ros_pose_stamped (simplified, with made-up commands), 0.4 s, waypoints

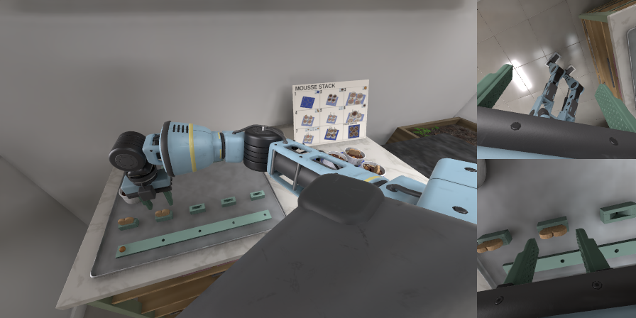R 534 -54 85, 0 -1 -100, -42 -91 1, 51. L 303 332 335, -1 0 -100, 49 -87 -1, 110. Base. Head -39 42. Camera 149 -53 537, 57 -47 -67, -64 -77 0
right_pose: {position: {x: 0.5339, y: -0.0537, z: 0.0847}, orientation: {x: 0.977, y: -0.214, z: -0.002, w: 0.003}}
right_gripper: {position: 0.0507}
left_pose: {position: {x: 0.3030, y: 0.3323, z: 0.3347}, orientation: {x: -0.967, y: -0.255, z: 0.005, w: 0.003}}
left_gripper: {position: 0.1100}
base: {forward: 0.0000, left: 0.0000, turn_left: 0.000}
head: {pan: -0.689, tilt: 0.733}

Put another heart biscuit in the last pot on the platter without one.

right_pose: {position: {x: 0.5384, y: -0.0496, z: 0.0612}, orientation: {x: 0.977, y: -0.215, z: 0.001, w: 0.000}}
left_pose: {position: {x: 0.3031, y: 0.3320, z: 0.3347}, orientation: {x: -0.967, y: -0.255, z: 0.005, w: 0.002}}
